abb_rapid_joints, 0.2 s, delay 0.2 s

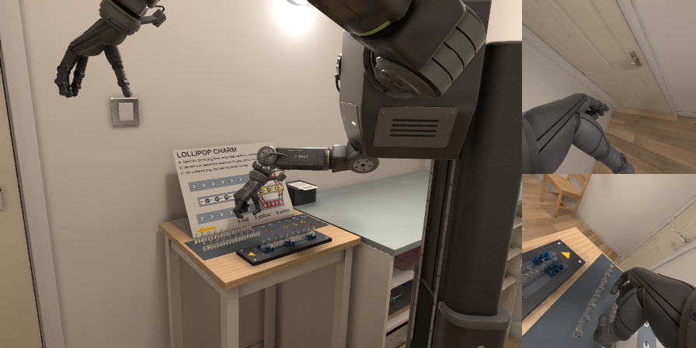R joints -20 37 16 101 -114 66 129, 359 -383 71, -5 -2 -100, 77 63 -5, 22, tips 13 15 90, 14 63 91, 6 37 62, -8 34 55, -18 33 50. L joints 123 28 -112 98 83 -67 72, 569 70 461, 0 0 -100, -100 0 0, 81, tips 13 10 103, 18 -89 104, 3 -89 105, -11 -90 102, -24 -88 86. Torso joints 859. Base. Camera 238 682 466, 7 -97 -23, -100 -8 1
T_ROB_R: MoveAbsJ [-20.5,36.6,16.4,101.3,-114.2,65.8,128.6], vmax, fine, tool0;
T_ROB_R: g_MoveTo 22.0;
T_ROB_R: Set_thumb [13.2,15.2,90.4];
T_ROB_R: Set_index [13.9,63.0,91.3];
T_ROB_R: Set_middle [5.7,36.8,62.0];
T_ROB_R: Set_ring [-8.3,34.0,55.3];
T_ROB_R: Set_little [-17.6,32.9,50.1];
T_ROB_L: MoveAbsJ [123.5,27.8,-112.0,98.3,83.0,-67.1,72.5], vmax, fine, tool0;
T_ROB_L: g_MoveTo 80.6;
T_ROB_L: Set_thumb [12.6,10.3,103.3];
T_ROB_L: Set_index [17.7,-89.0,104.3];
T_ROB_L: Set_middle [3.3,-89.5,105.3];
T_ROB_L: Set_ring [-10.5,-90.1,102.1];
T_ROB_L: Set_little [-23.6,-87.9,85.7];
Set_torso [858.8];
Set_base [0.0,0.0,0.0];

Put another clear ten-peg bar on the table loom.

T_ROB_R: MoveAbsJ [-5.2,36.9,9.2,88.6,-113.5,65.3,125.8], vmax, fine, tool0;
T_ROB_R: g_MoveTo 20.2;
T_ROB_R: Set_thumb [13.2,16.9,90.2];
T_ROB_R: Set_index [13.9,59.0,91.2];
T_ROB_R: Set_middle [5.2,36.8,60.8];
T_ROB_R: Set_ring [-8.3,33.7,54.6];
T_ROB_R: Set_little [-18.1,32.9,49.0];
T_ROB_L: MoveAbsJ [123.6,27.9,-112.0,98.4,83.0,-67.2,72.5], vmax, fine, tool0;
